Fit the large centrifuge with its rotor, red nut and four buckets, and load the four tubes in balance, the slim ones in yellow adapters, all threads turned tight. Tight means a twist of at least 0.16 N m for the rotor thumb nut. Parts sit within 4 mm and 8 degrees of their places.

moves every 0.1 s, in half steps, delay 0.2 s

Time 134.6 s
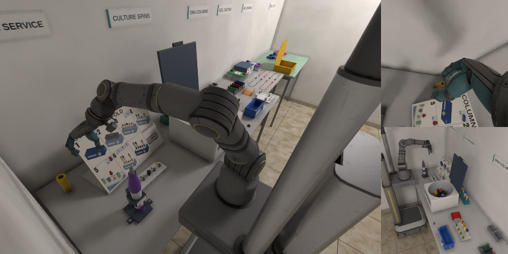C537 R423610355499600498405498470048t513509605i518570606m504569605e515552330

B545498498
B531499498
hold
hold
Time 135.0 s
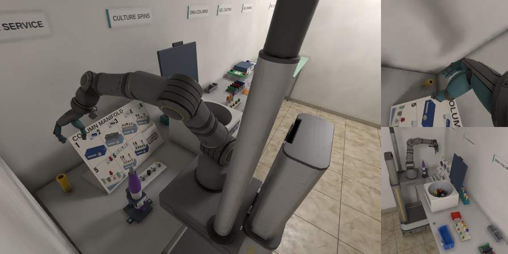C537 R404610371499600498405498470048t513509605i518570606m504569605e498552344

hold
hold
hold
hold
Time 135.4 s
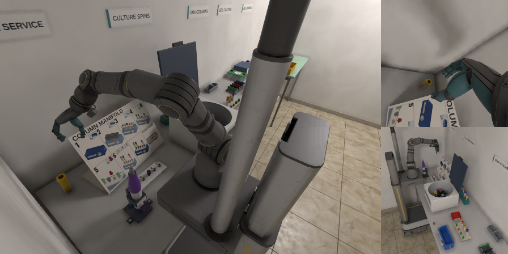C537 R404610372499600498405498470048t513509605i518570606m504569605e495552346

hold
E498500
E482499
E452498
E417496
E389494
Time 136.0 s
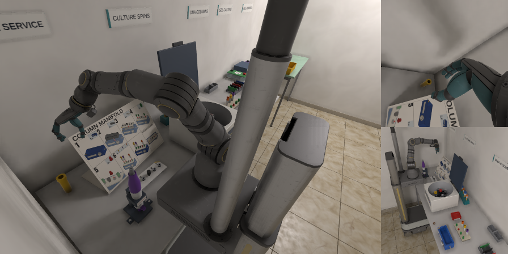C537 R403610372499600498405498470048t513509605i518570606m504569605e495552346

E378494
E387494
E414496
hold
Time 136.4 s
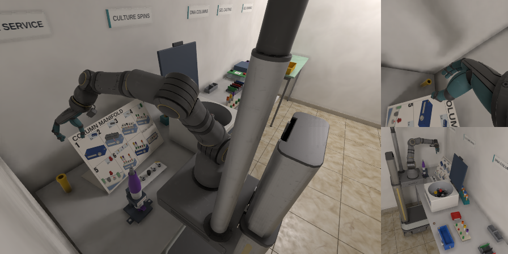C537 R403610372499600498405498470048t513509605i518570606m504569605e495552346

hold
hold
hold
hold
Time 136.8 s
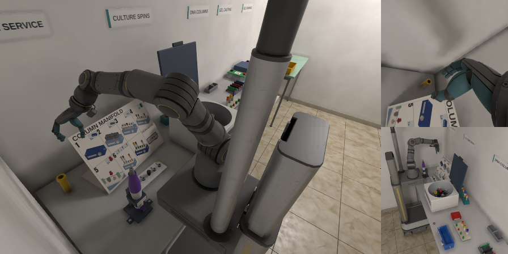C537 R403610372499600498405498470048t513509605i518570606m504569605e495552346

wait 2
R483514500500502500500
R464528500500506500500
R444546501500520500500
R432554500500532500500
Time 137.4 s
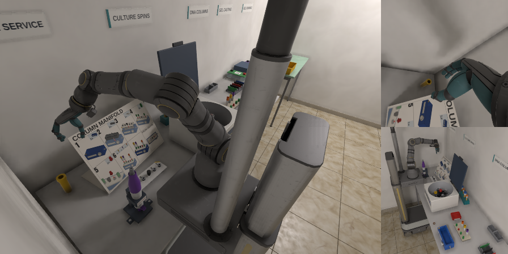C537 R403610372499600498405498470048t513509605i518570606m504569605e495552346

R431560499500542500500
R431562499500546500500
R435562500502548501500
R440566500502548501500e455578467
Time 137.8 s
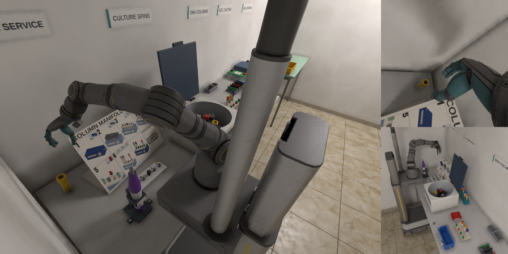C537 R394618372499600498402499483048t513509605i518570606m504569605e486560343

R446570497502546501500
R452576499500546500500
R460578499500546500500
R467582502500546500500
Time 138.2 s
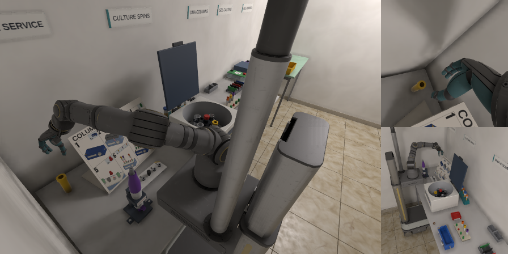C537 R382629371499600499401499511048t513509605i518570606m504569605e478573338

R474586499500544500500
R481588499500542500500
R490580500500530500500
R496564502500518500500
